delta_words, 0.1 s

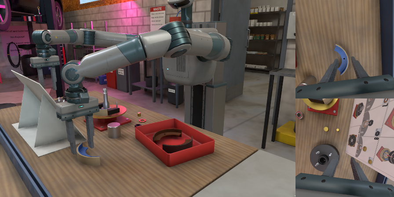R -521 288 1214, 0 100 0, -75 0 -66, 47. L -233 385 745, 0 100 0, -76 0 -65, 52. Camera 437, -1 28 96, 100 2 0

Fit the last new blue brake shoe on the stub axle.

R right 0 L down 23 near 1 tipaway 0
